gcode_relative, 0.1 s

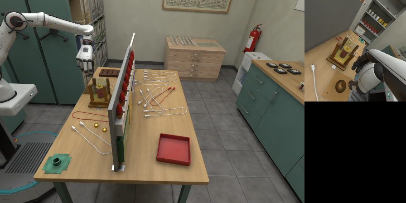R 602 209 158, 0 -2 -100, 0 -100 2, 41, tips 21 35 176, 34 98 178, 9 98 178, -14 57 94, -30 56 85. Base. Camera 993 -990 753, 5 82 -57, 100 -2 6

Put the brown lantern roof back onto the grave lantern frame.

G91 G1 X-1.2 Y3.0 Z-14.7 A0.0 B0.0 C0.0 S41.4
